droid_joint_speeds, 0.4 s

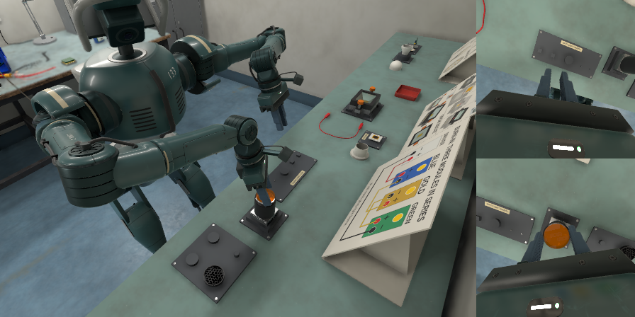R joints 104 14 -103 99 -93 67 53, 461 38 116, 26 17 -95, 55 -84 0, 49. L joints 92 76 -78 141 -98 93 72, 353 272 159, 34 5 -94, 14 -99 0, 18. Torso joints 325. Base. Camera 728 -381 671, -49 57 -66, 77 63 -3

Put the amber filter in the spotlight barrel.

[-0.01, 0.00, -0.01, 0.01, -0.01, -0.01, 0.01, 0.57, 0.00, 0.00, 0.00, 0.00, 0.00, 0.00, 0.00, 0.83, 0.000, 0.000, 0.000, 0.000]
